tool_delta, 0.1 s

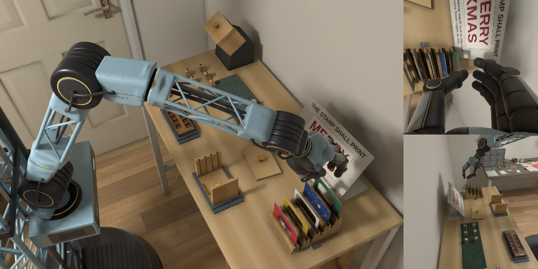R 272 936 685, 50 83 25, 77 -56 30, 9, tips 0 -17 176, 30 15 178, 0 15 178, -30 15 178. Base. Camera 1163, -6 75 66, 100 7 0

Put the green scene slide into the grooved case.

R475492505506498496501t500500500i500499500m500499500r500499500 B500500500
